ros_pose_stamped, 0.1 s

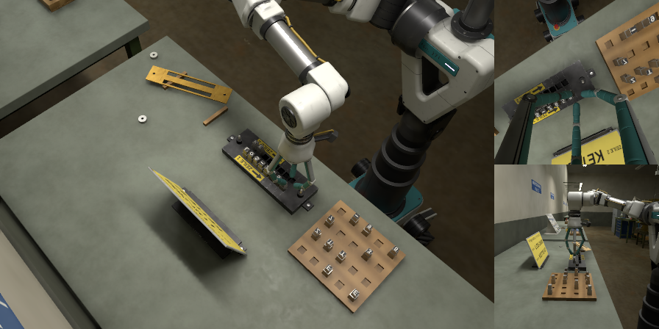R 471 -21 87, -1 -1 -100, 77 64 -1, 21, tips 0 -17 200, 15 8 199, -15 8 200. Base. Camera 878 383 1090, -29 -43 -85, -83 56 0
pose: {position: {x: 0.4709, y: -0.0207, z: 0.0870}, orientation: {x: -0.425, y: -0.905, z: 0.004, w: 0.001}}
gripper: {position: 0.0212}
thumb: {thumb_x: 0.0000, thumb_y: -0.0170, thumb_z: 0.1995}
index: {index_x: 0.0152, index_y: 0.0083, index_z: 0.1995}
middle: {middle_x: -0.0146, middle_y: 0.0081, middle_z: 0.1996}
base: {forward: 0.0000, left: 0.0000, turn_left: 0.000}

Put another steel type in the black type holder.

pose: {position: {x: 0.4750, y: 0.0521, z: 0.0870}, orientation: {x: -0.425, y: -0.905, z: 0.001, w: 0.001}}
gripper: {position: 0.0209}
thumb: {thumb_x: 0.0000, thumb_y: -0.0169, thumb_z: 0.1995}
index: {index_x: 0.0153, index_y: 0.0082, index_z: 0.1994}
middle: {middle_x: -0.0142, middle_y: 0.0076, middle_z: 0.1995}
base: {forward: 0.0000, left: 0.0001, turn_left: 0.000}
